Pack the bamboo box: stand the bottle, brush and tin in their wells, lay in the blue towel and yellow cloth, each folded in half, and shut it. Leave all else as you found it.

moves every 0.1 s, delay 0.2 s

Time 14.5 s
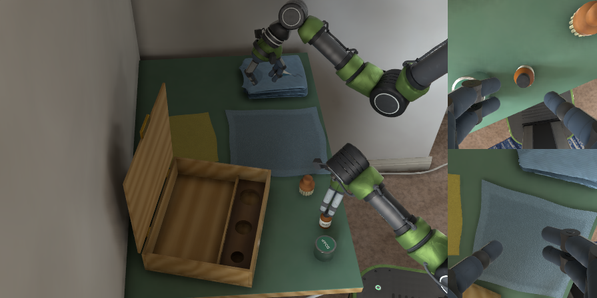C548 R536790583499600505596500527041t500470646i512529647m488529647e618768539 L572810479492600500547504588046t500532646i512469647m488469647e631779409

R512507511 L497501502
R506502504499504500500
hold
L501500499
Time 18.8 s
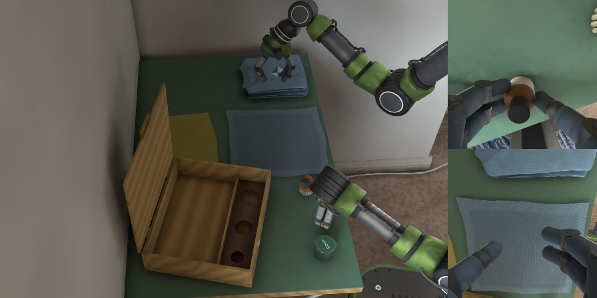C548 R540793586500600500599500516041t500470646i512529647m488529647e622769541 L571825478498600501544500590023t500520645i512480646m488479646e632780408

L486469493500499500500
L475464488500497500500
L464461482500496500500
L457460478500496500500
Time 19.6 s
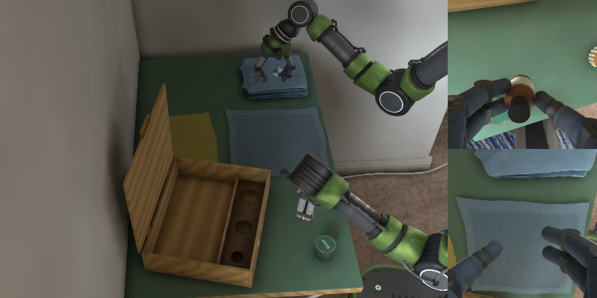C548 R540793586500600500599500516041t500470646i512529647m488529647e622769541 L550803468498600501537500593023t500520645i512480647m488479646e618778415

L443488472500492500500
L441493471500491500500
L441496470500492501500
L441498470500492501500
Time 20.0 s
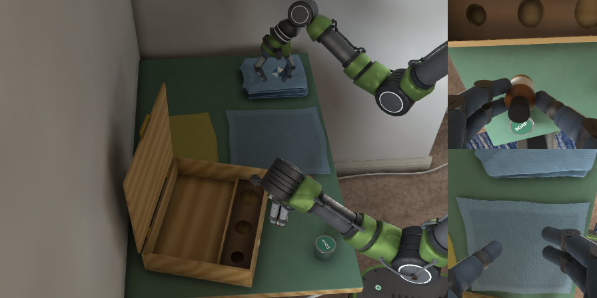C548 R540793586500600500599500516041t500470646i512529647m488529647e622769541 L533799460498600501529499596023t500520645i512480647m488479646e605774416

L446503473500494501500
L455511478499495501500
L469522484499496501500
L482532490
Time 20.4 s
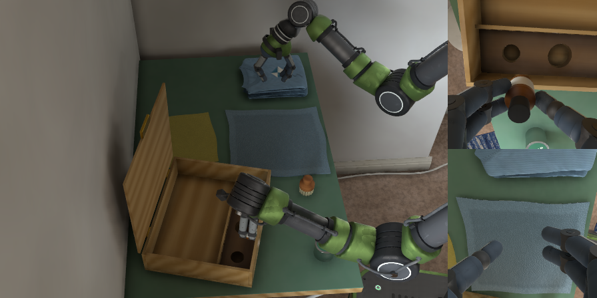C548 R540793586500600500599500516041t500470646i512529647m488529647e622769541 L513801450498600501521500598023t500520645i512480647m488479646e592769415

L493537495
L499537498
L501530499
L501520499
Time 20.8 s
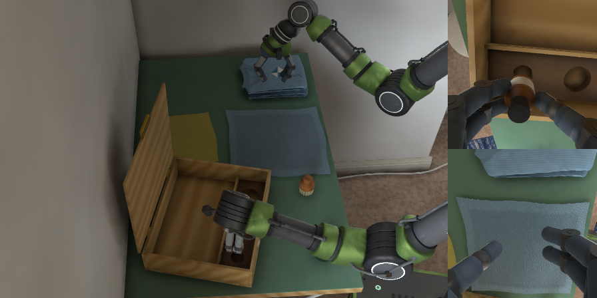C548 R540793586500600500599500516041t500470646i512529647m488529647e622769541 L510811449498600500520500598023t500520645i512480647m488479646e591768415

L500511499
hold
L501501500
hold
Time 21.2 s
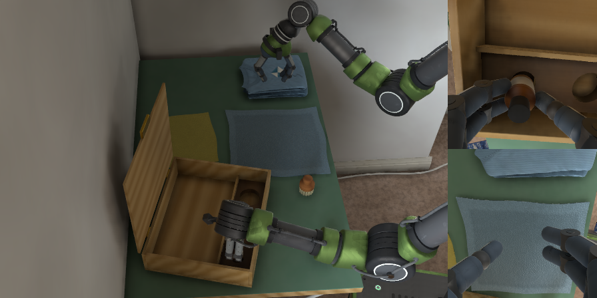C548 R540793586500600500599500516041t500470646i512529647m488529647e622769541 L509817449497600500520500598023t500520645i512480647m488479646e592769414

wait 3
L501501499
L501503500
L501505500
L501506500
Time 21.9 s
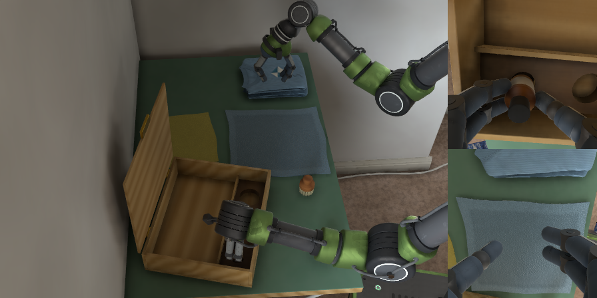C548 R540793586500600500599500516041t500470646i512529647m488529647e622769541 L509817449497600500520500598023t500520645i512480647m488479646e592769414

L501506500
L501506500
L501506500i500509496
L501506499
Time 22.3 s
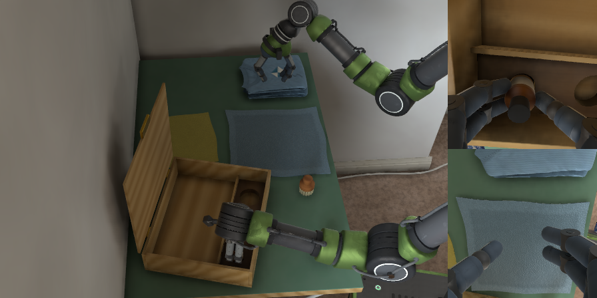C548 R540793586500600500599500516041t500470646i512529647m488529647e622769541 L509820449497600500520500598023t500520645i512480647m488479646e592769415

L501506499
L501506499
L501506499
L501506499
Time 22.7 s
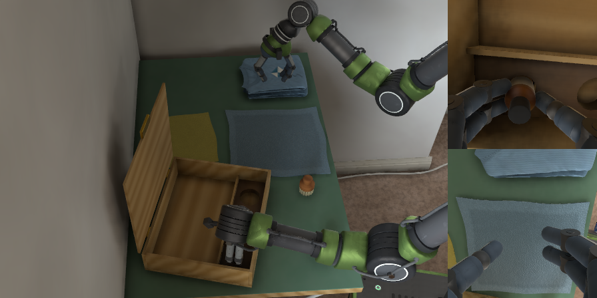C548 R540793586500600500599500516041t500470646i512529647m488529647e622769541 L510822449497600500520500598023t500520645i512480646m488479646e592769414

L501505499
L501505499
hold
hold
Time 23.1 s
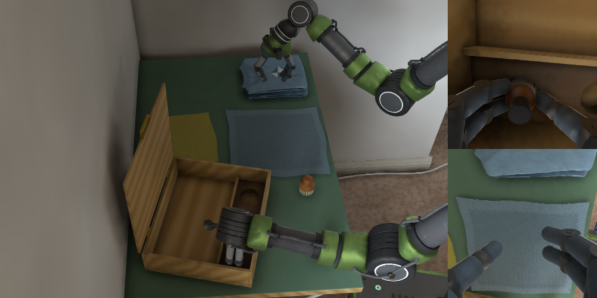C548 R540793586500600500599500516041t500470646i512529647m488529647e622769541 L509824449497600500520500598023t500520645i512480646m488480646e592769414

L501499499
hold
hold
hold
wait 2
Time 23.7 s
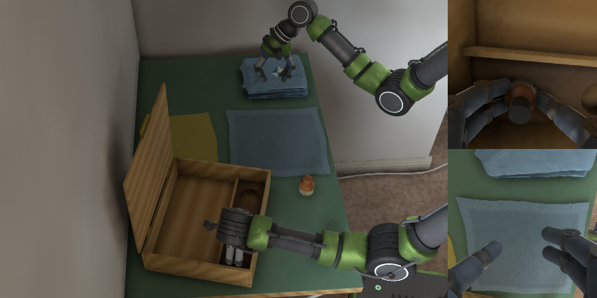C548 R540793586500600500599500516041t500470646i512529647m488529647e622769541 L510824449497600500520500598023t500520645i512480646m488480646e592769414

L501500499500501500500t500494498i500506498m500506498
L501500500500502500500t500499500i500501500m500501500
Lt500501500i500499500m500499500
L501499500t500502500i500497500m500497500
L501497499501499500500t500503500i500497500m500496500
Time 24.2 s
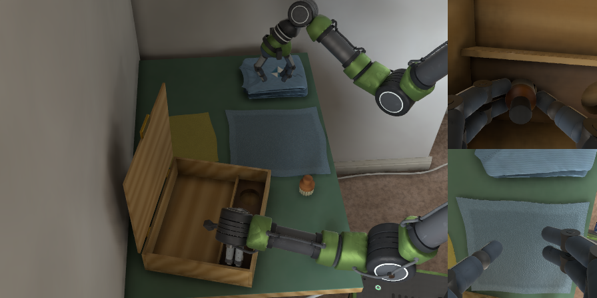C548 R540793586500600500599500516041t500470646i512529647m488529647e622769541 L510824449497600500521500598026t500522645i512479646m488478646e592769415

L501492499501498500500t500506500i500495500m500495500
L501483499t500507500i500494500m500494500
L501474500500499500500
L503466503
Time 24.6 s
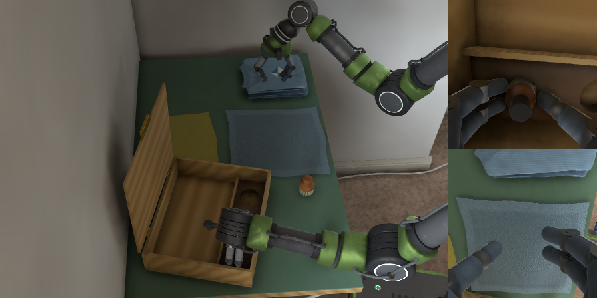C548 R540793586500600500599500516041t500470646i512529647m488529647e622769541 L510822449498600501520500598036t500527645i512475646m488474646e592769414

L507463507
L516467517500501499500
L525475527499502499500
L534485538499503499500
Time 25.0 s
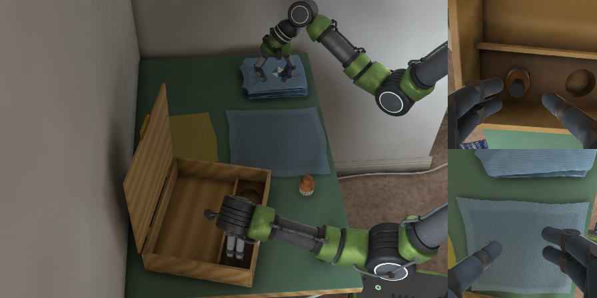C548 R540793586500600500599500516041t500470646i512529647m488529647e622769541 L511811451498600501519500598041t500530645i512472646m488471646e593769415

L540492545499503499500
L543497549500503499500
L545498551500503499500
L545499551500503499500
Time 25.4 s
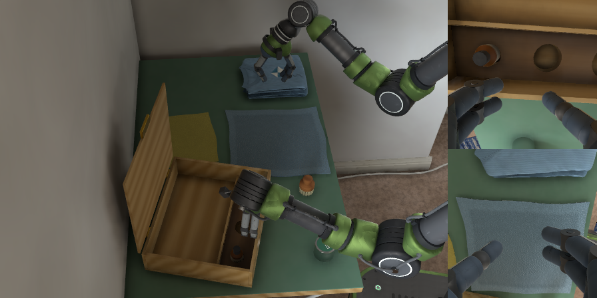C548 R540793586500600500599500516041t500470646i512529647m488529647e622769541 L523807465499600499523501597041t500530645i512472646m488471646e599771419

L545498550500503499500
L544498550501503499500
L545499550501503499500
L545499550501503499500
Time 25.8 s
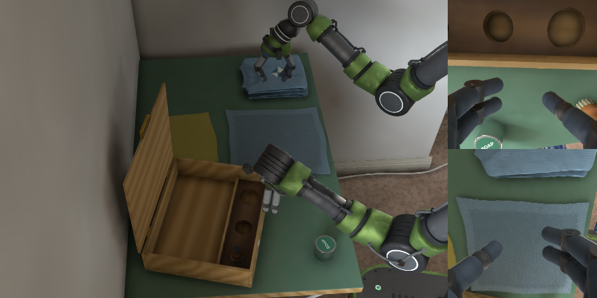C548 R540793586500600500599500516041t500470646i512529647m488529647e622769541 L538807483499600499526501596041t500530645i512472646m488471646e605773424

L545498549501503500500
L543498546501503500500
L539498542
L531499533501502500500
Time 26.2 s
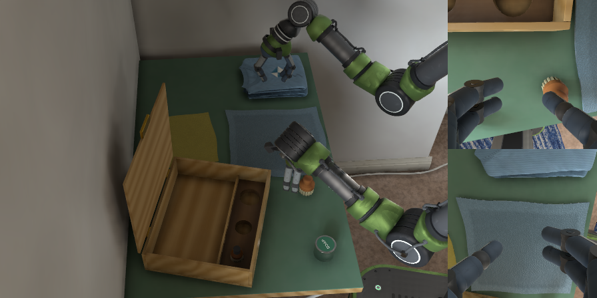C548 R540793587500600500599500516041t500470646i512529647m488529647e622769541 L554806502500600499530501595041t500530645i512472646m488471646e610773428

L522499523
L512499512
hold
hold
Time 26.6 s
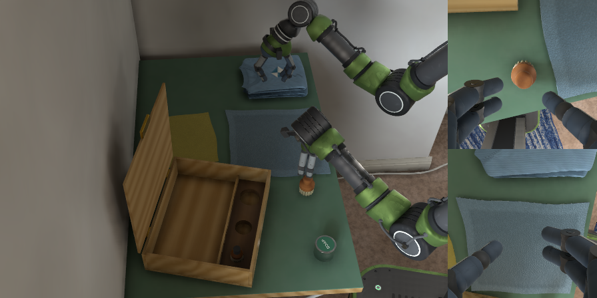C548 R540793587500600500599500516041t500470646i512529647m488529647e622769541 L561806510499600500531500595041t500530645i512472646m488471646e612773431

L501499499
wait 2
L501506498
L501513497
L501524497
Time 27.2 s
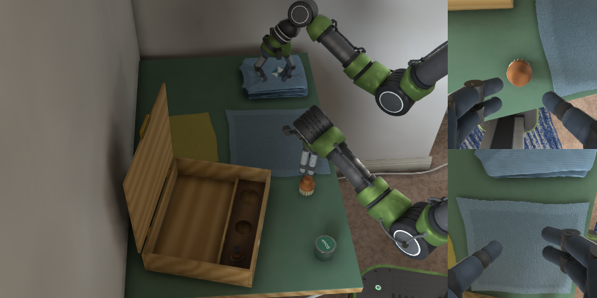C548 R540793587500600500599500516041t500470646i512529647m488529647e622769541 L561806510500600500531500595041t500530645i512472646m488471646e612773431

L501531497
L501533497
L501529498
L500520499
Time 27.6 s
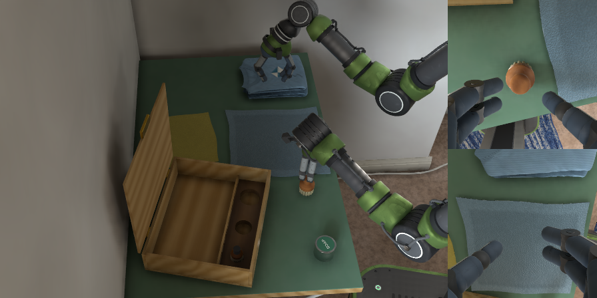C548 R540793586500600500599500516041t500470646i512529647m488529647e622769541 L561816509500600500531500595041t500530645i512472646m488471646e614774429

L501513499
hold
L501502499
hold
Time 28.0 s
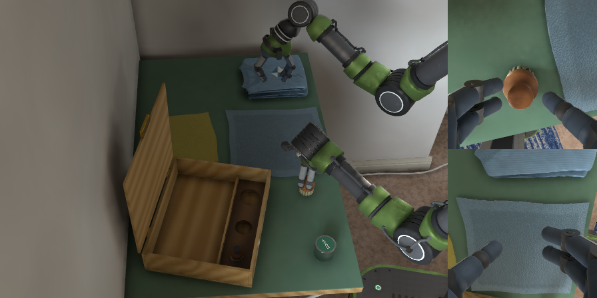C548 R540793587500600500599500516041t500470646i512529647m488529647e622769541 L561822509500600500531500595041t500530645i512472646m488471646e614774429

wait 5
L500499499t500495500i500504500m500504500
hold
Lt500495500m500504500
Lt500495500i500504500m500504500
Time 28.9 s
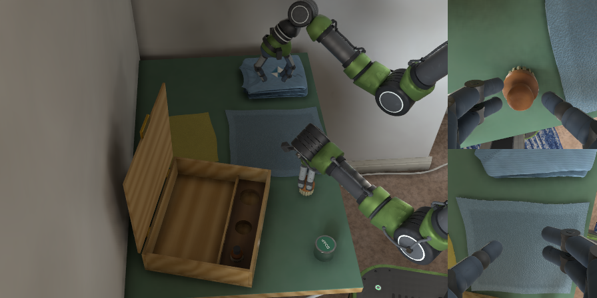C548 R540793586500600500599500516041t500470646i512529647m488529647e622769541 L561822509500600500531500595035t500526645i512475646m488474646e614774429

Lt500495500m500504500
L501499499t500495500i500504500m500504500
Lt500495500i500504500m500504500
Lt500495500m500504500
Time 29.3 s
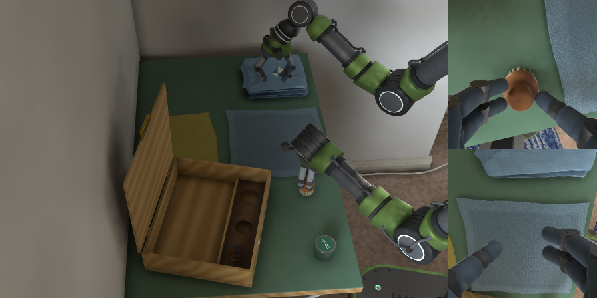C548 R540793586500600500599500516041t500470646i512529647m488529647e622769541 L561822509500600500531500595025t500520645i512478646m488478646e614774429

Lt500495500i500504500m500504500
Lt500501500m500504500
Lt500499500i500499501m500501500
Lt500494498i500502499m500503499
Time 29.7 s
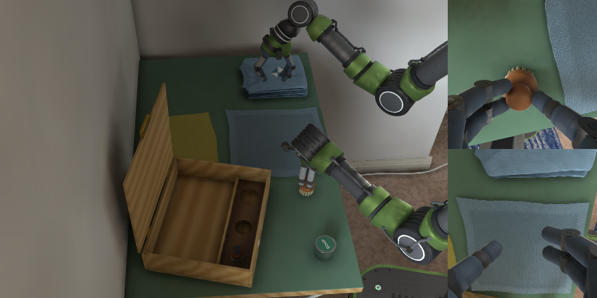C548 R540793586500600500599500516041t500470646i512529647m488529647e622769541 L561822509500600500531500595020t500518646i512481646m488481647e614774429

Lt500488496i500505498m500506498
Lt500490496i500506498
L501497499i500507498m500508498
L501492499t500492497m500508497
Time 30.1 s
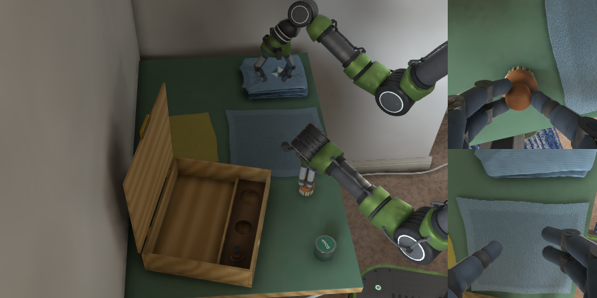C548 R540793586500600500599500516041t500470646i512529647m488529647e622769541 L561822509500600500531500595018t500515645i512481646m488481647e614774429

L499484497
L495475494500499500500m500509497
L487466488500497500500i500508498
L477460482500495500500t500491497
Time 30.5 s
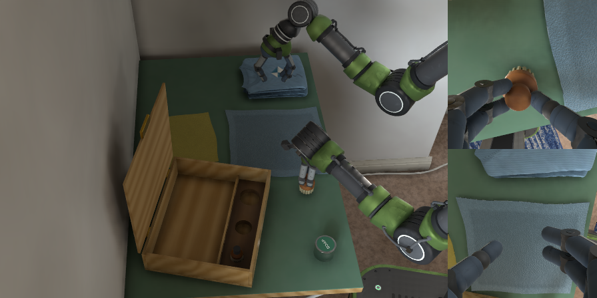C548 R540793587500600500599500516041t500470646i512529647m488529647e622769541 L561818509500600500531500595017t500515645i512481646m488481646e614774429

L469458475500493500500
L462457470500491500500m500509497
L459460466500489500500
L455466464500487500500t500490496i500508497
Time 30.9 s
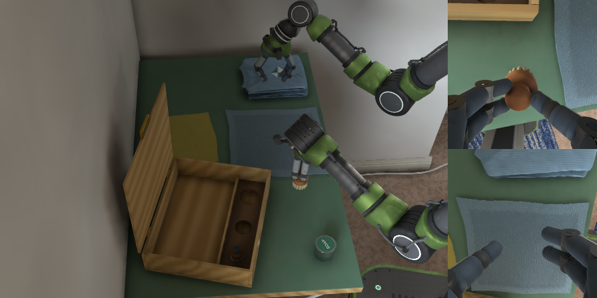C548 R540793586500600500599500516041t500470646i512529647m488529647e622769541 L550803500500600500523500597017t500515645i512481646m488481646e609773429

L453476461500485500500m500510497
L449484459500483500500i500509497
L448492457500482500500
L447496457499482500500t500489496
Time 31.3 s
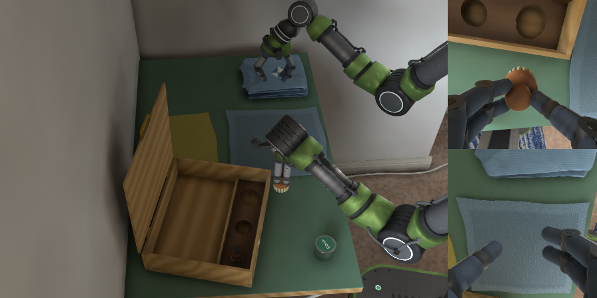C548 R540793586500600500599500516041t500470646i512529647m488529647e622769541 L536795489500600501508499600017t500515645i512482646m488481646e602771427

L451503460499484500500m500511496
L458510466500487500500
L469521475500490501500
L482532484
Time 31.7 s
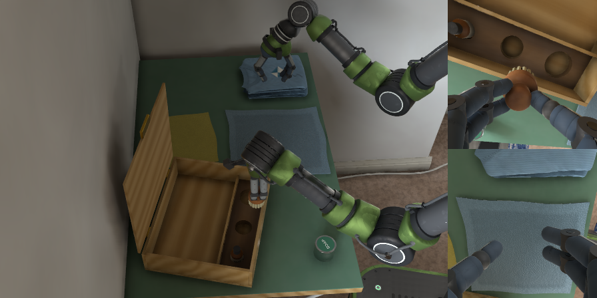C548 R540793586500600500599500516041t500470646i512529647m488529647e622769541 L518796475501600500487500599017t500515645i512482646m488481646e595769424

L492537492
L499538497
L501531499
L501522499
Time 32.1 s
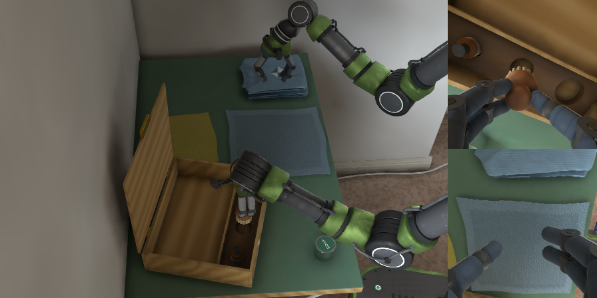C548 R540793586500600500599500516041t500470646i512529647m488529647e622769541 L514808472500600500484500599017t500515645i512482646m488481646e595769422

L501511499
hold
L501501499
hold
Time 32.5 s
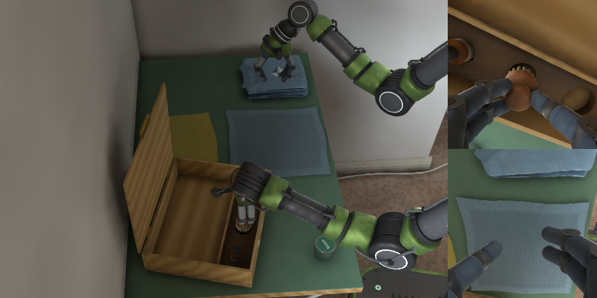C548 R540793586500600500599500516041t500470646i512529647m488529647e622769541 L514813472500600500484500599017t500515645i512482646m488481646e596770422

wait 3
L501501500
L501503501
L501505502
L501505502
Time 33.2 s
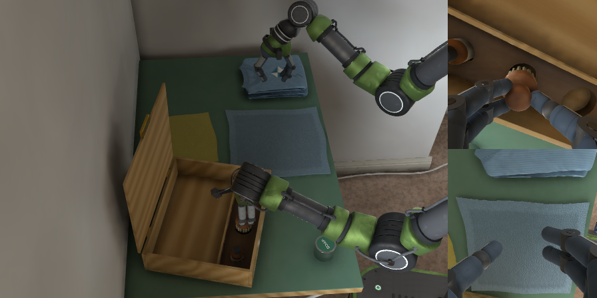C548 R540793586500600500599500516041t500470646i512529647m488529647e622769541 L514813472500600500484500599017t500515645i512482646m488481646e597770422

L501506501
L500506500
L500506499
L501506499
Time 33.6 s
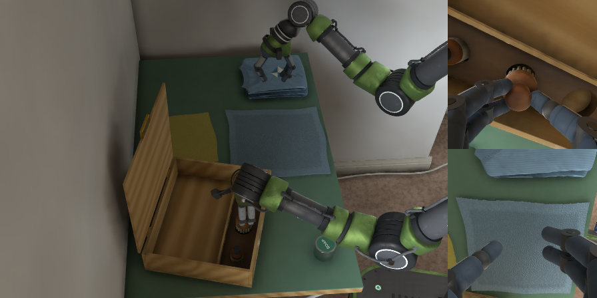C548 R540793586500600500599500516041t500470646i512529647m488529647e622769541 L514815473500600500484500599017t500515645i512482646m488481646e597770422

L501506499
L501506499
L501506499
L501506499
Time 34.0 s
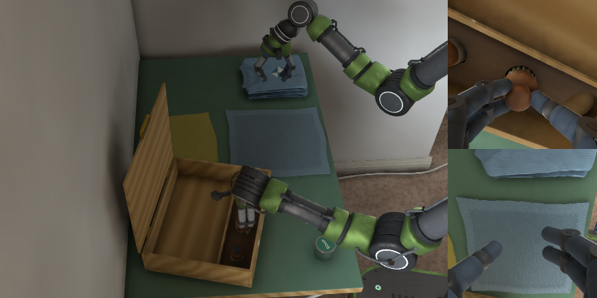C548 R540793586500600500599500516041t500470646i512529647m488529647e622769541 L514818473500600500484500599017t500515645i512482646m488481646e597770422

L501506499
L501505499
L501504499
hold
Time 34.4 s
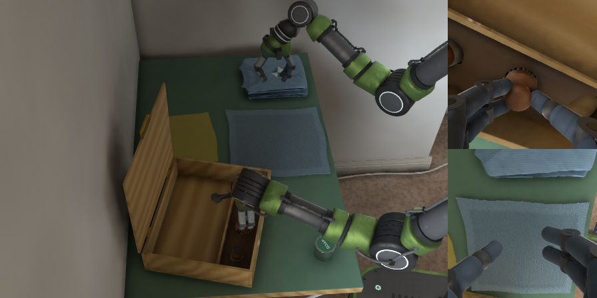C548 R540793586500600500599500516041t500470646i512529647m488529647e622769541 L514820473500600500484500599017t500515645i512482646m488482646e597770422

L501499499
hold
hold
hold
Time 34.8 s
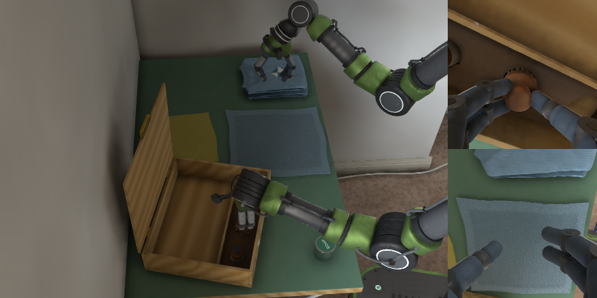C548 R540793587500600500599500516041t500470646i512529647m488529647e622769541 L514820473500600500484500599017t500515645i512482646m488482646e597770422

hold
hold
L501499499500501500500t500493498i500506499m500507498
L501499499500502500500t500498500i500501500m500502500
Lt500501500i500499500m500499500
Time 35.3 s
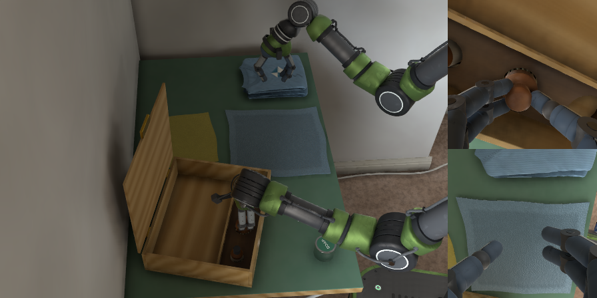C548 R540793586500600500599500516041t500470646i512529647m488529647e622769541 L514820473500600500484500599017t500515645i512482646m488482646e597770422

L500499499500500500500t500502500i500498500m500498500
L500497499t500503499i500496499m500497499
L500492499500498500500t500507500i500494500m500495500
L502482499t500516500i500486500m500486500
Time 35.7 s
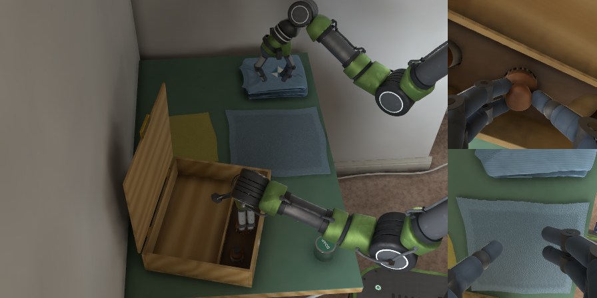C548 R540793586500600500599500516041t500470646i512529647m488529647e622769541 L514820473500600500485500599022t500518645i512479646m488479646e597770422

L505474498t500522501i500479501m500479501
L514470494501502500500t500520500
L526472490502504500500i500489500m500489500
L542480485502507501500
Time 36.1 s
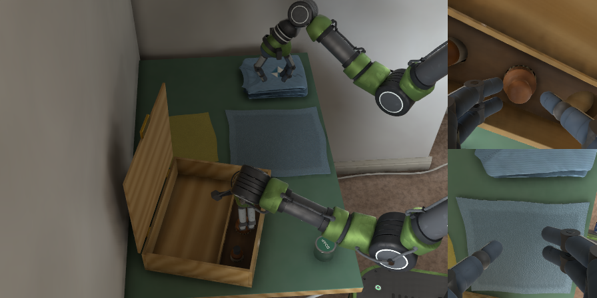C548 R540793586500600500599500516041t500470646i512529647m488529647e622769541 L515813473500600500484500599060t500539646i512461647m488462647e597770422

L555489481502509501500
L564496477502511501500
L568500476501512501500
L570502476500512501500
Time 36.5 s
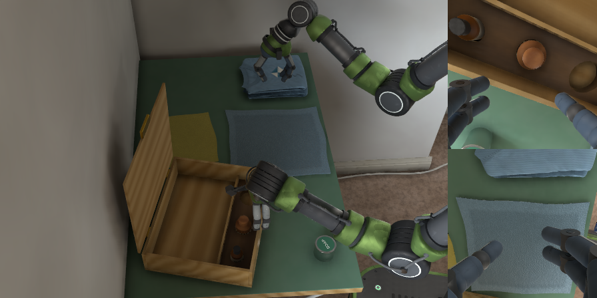C548 R540793586500600500599500516041t500470646i512529647m488529647e622769541 L529808468498600502492497600070t500544645i512457647m488457647e610776416

L569503476499512500500
L566503477498512500500
L560502480498511499500
L547502484498508499500
